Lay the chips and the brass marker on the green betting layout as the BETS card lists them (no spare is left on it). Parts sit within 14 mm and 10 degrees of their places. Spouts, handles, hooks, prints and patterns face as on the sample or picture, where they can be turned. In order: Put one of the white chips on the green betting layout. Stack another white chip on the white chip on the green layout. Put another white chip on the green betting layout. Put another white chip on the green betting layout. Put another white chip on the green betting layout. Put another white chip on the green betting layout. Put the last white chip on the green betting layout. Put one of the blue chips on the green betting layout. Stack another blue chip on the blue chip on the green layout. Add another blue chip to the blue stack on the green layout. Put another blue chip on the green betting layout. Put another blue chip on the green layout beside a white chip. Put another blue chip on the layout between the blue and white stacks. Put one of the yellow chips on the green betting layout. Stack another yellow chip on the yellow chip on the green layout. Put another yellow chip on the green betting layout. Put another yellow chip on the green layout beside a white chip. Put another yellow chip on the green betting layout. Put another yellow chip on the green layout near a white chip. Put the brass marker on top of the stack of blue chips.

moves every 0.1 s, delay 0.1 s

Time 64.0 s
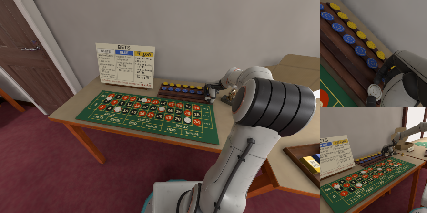C544 R588639412500600500495500600018t524539655i524594657m509562594r486558584l470558576e553541291

R499494499i501496499
R499490499
R494487496
R487485492
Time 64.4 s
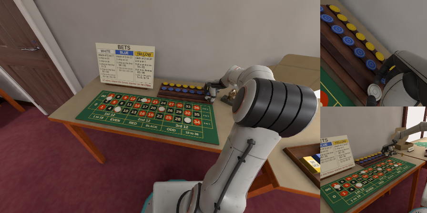C544 R588636412500600500495500600018t524539655i525594657m509563593r486560583l469558575e553540290

R477485486
R468487481
R461492477
R458496476
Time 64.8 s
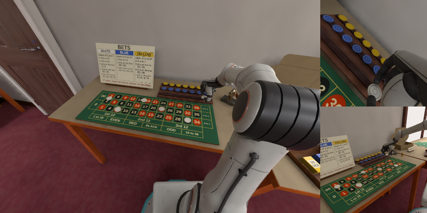C544 R577631406500600501495499600018t524539655i525594657m509563593r486560583l469558575e548537282

R456498475
R456499474
R456499474
R457499475
